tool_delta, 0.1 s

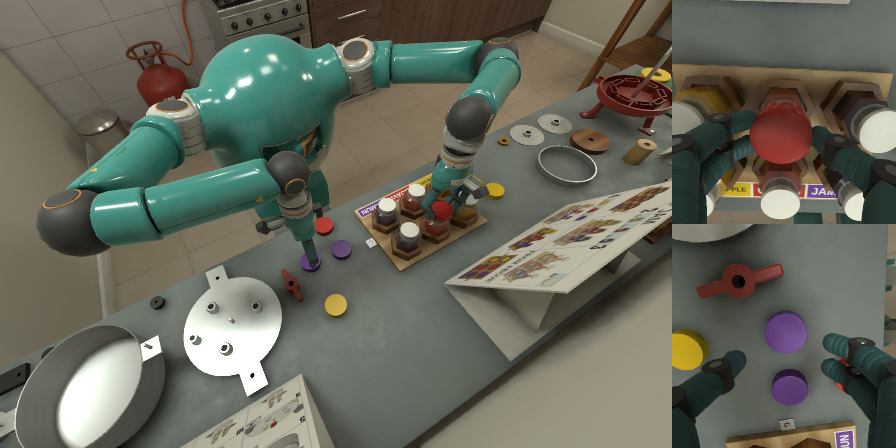R -100 584 349, -1 100 0, -36 0 93, 61, tips 0 -40 145, 12 39 146, -12 38 147. L 207 562 427, 1 100 -4, -88 -1 -48, 40, tips 0 28 145, 12 -29 146, -12 -29 147. Base. Camera 1464, -5 82 58, 100 6 0

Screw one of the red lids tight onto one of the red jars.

R500500500500500500501t500500500i500500500m500501500 L500500501500500500485t500476491i500519495m500519495 B500500500
